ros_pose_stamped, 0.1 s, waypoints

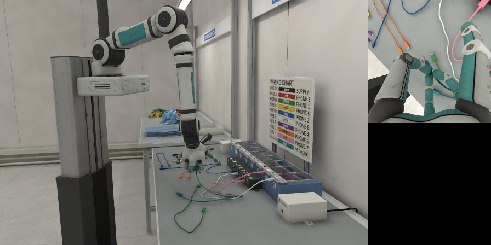R 449 21 946, -2 53 -85, 3 -85 -53, 10, tips 0 -10 130, 93 -30 143, 9 11 131, -9 11 131, -93 -30 143. Base. Camera 767 -1270 1366, -27 95 -16, 96 27 -3
pose: {position: {x: 0.4490, y: 0.0212, z: 0.9464}, orientation: {x: -0.961, y: -0.020, z: 0.007, w: 0.275}}
gripper: {position: 0.0103}
thumb: {thumb_x: 0.0000, thumb_y: -0.0104, thumb_z: 0.1298}
index: {index_x: 0.0931, index_y: -0.0303, index_z: 0.1431}
middle: {middle_x: 0.0092, middle_y: 0.0109, middle_z: 0.1312}
ring: {ring_x: -0.0095, ring_y: 0.0113, ring_z: 0.1314}
little: {little_x: -0.0928, little_y: -0.0301, little_z: 0.1428}
base: {forward: 0.0000, left: 0.0000, turn_left: 0.000}

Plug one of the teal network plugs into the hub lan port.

pose: {position: {x: 0.4732, y: 0.0226, z: 0.9513}, orientation: {x: -0.954, y: 0.080, z: -0.024, w: 0.287}}
gripper: {position: 0.0084}
thumb: {thumb_x: 0.0000, thumb_y: -0.0103, thumb_z: 0.1299}
index: {index_x: 0.0938, index_y: -0.0302, index_z: 0.1430}
middle: {middle_x: 0.0080, middle_y: 0.0111, middle_z: 0.1303}
ring: {ring_x: -0.0078, ring_y: 0.0113, ring_z: 0.1305}
little: {little_x: -0.0928, little_y: -0.0301, little_z: 0.1427}
base: {forward: -0.0003, left: 0.0006, turn_left: 0.000}
